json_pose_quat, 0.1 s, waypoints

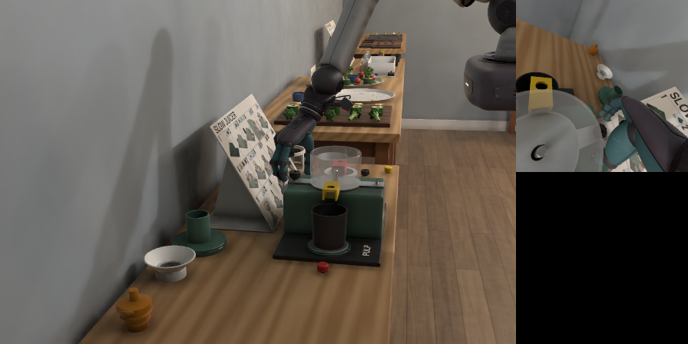R 536 52 145, 0 0 -100, 67 74 0, 59, tips 15 11 124, 24 86 125, 7 84 125, -10 40 61, -22 40 55. Base. Camera 274 1450 603, 23 -92 -30, -97 -24 -3
{"arm": {"position": [0.536, 0.052, 0.145], "rotation": [0.002, -0.358, -0.934, -0.001], "gripper": 0.059, "thumb": [0.015, 0.011, 0.124], "index": [0.024, 0.086, 0.125], "middle": [0.007, 0.084, 0.125], "ring": [-0.010, 0.040, 0.061], "little": [-0.022, 0.040, 0.055]}, "base": [0.000, 0.000, 0.000]}

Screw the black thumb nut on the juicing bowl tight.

{"arm": {"position": [0.537, 0.053, 0.145], "gripper": 0.057, "thumb": [0.015, 0.010, 0.124], "index": [0.024, 0.083, 0.125], "middle": [0.007, 0.083, 0.125], "ring": [-0.010, 0.040, 0.065], "little": [-0.021, 0.038, 0.058]}, "base": [0.000, 0.000, 0.001]}
